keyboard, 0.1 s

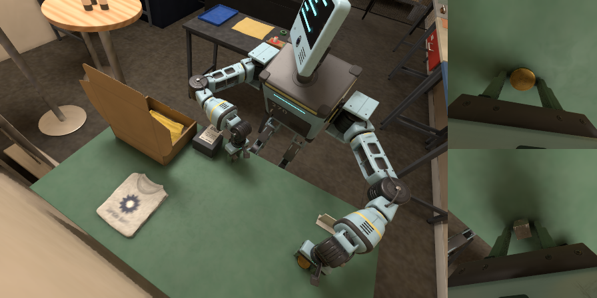R 142 880 587, -1 100 0, -79 -1 -61, 50. L 412 888 121, 1 100 0, -74 0 67, 65. Base. Camera 900, 8 81 58, 99 -10 0

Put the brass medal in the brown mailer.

R> x14 L> x9
